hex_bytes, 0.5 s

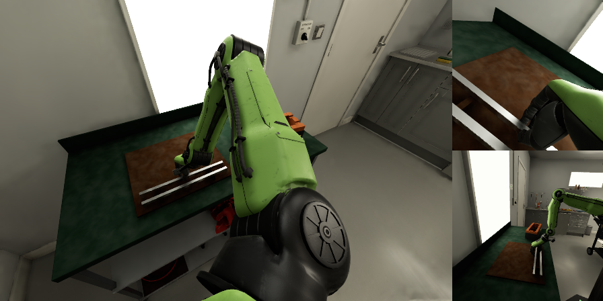R -178 589 443, -10 99 -7, -60 0 80, 7, tips 16 35 125, 22 58 126, 4 56 125, -12 53 122. Base. Head -60 45. Camera 634, 0 70 71, 100 0 0

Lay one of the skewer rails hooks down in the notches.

82C80E67B7FB806800FFF800800800800800800800800800800800800800800800800800
